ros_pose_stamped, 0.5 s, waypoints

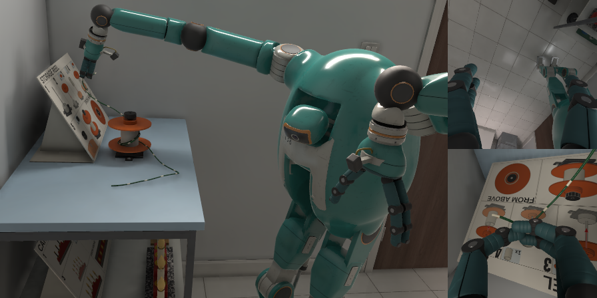R 537 -688 216, 14 -40 -90, 44 84 -31, 0, tips 0 -4 130, 12 -5 128, -12 3 132. L 315 364 190, 1 0 -100, 0 -100 0, 126, tips 0 75 145, 12 -74 147, -12 -74 147. Base. Camera 897 756 554, -52 -77 -37, -85 52 9
right_pose: {position: {x: 0.5370, y: -0.6883, z: 0.2163}, orientation: {x: 0.207, y: 0.954, z: -0.187, w: 0.114}}
right_gripper: {position: 0.0000}
right_thumb: {thumb_x: 0.0000, thumb_y: -0.0041, thumb_z: 0.1301}
right_index: {index_x: 0.0115, index_y: -0.0053, index_z: 0.1280}
right_middle: {middle_x: -0.0115, middle_y: 0.0027, middle_z: 0.1316}
left_pose: {position: {x: 0.3146, y: 0.3642, z: 0.1901}, orientation: {x: -1.000, y: 0.000, z: -0.004, w: 0.002}}
left_gripper: {position: 0.1261}
left_thumb: {thumb_x: 0.0000, thumb_y: 0.0752, thumb_z: 0.1454}
left_index: {index_x: 0.0115, index_y: -0.0741, index_z: 0.1465}
left_middle: {middle_x: -0.0115, middle_y: -0.0741, middle_z: 0.1465}
base: {forward: 0.0000, left: 0.0000, turn_left: 0.000}

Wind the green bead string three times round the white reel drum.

right_pose: {position: {x: 0.6088, y: -0.5888, z: 0.2181}, orientation: {x: 0.205, y: 0.935, z: -0.129, w: 0.257}}
right_gripper: {position: 0.0003}
right_thumb: {thumb_x: 0.0000, thumb_y: 0.0108, thumb_z: 0.1171}
right_index: {index_x: 0.0115, index_y: -0.0115, index_z: 0.1224}
right_middle: {middle_x: -0.0115, middle_y: -0.0132, middle_z: 0.1207}
left_pose: {position: {x: 0.3145, y: 0.3642, z: 0.1901}, orientation: {x: -1.000, y: 0.000, z: -0.004, w: 0.001}}
base: {forward: 0.0000, left: 0.0001, turn_left: 0.000}
